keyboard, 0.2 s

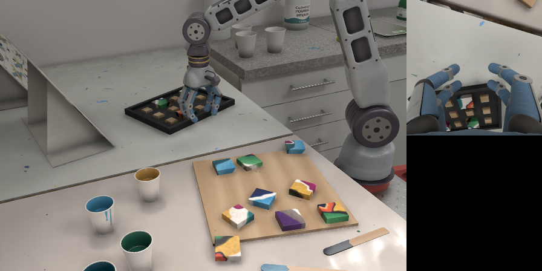R -30 513 1122, -1 100 1, -81 -1 -59, 52, tips 18 -34 146, 18 34 146, -18 34 146, -18 -34 146. Camera 1484, -2 47 88, 100 5 0

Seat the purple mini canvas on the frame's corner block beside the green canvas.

> d23 s54 e3
